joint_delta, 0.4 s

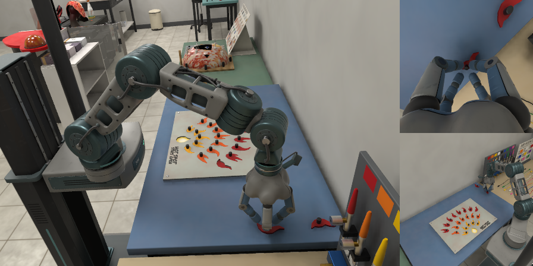R joints 67 -48 39 82 -1 60 80, 560 -297 42, 0 0 -100, -15 -99 0, 24, tips 0 -21 158, 21 0 158, 0 22 157, -22 0 157. Torso joints 582. Base. Camera 459 -831 642, -7 84 -53, 100 2 -9

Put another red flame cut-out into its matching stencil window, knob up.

R502499517511501472497484t500509500i490500500m500491500r508500500 B500500500
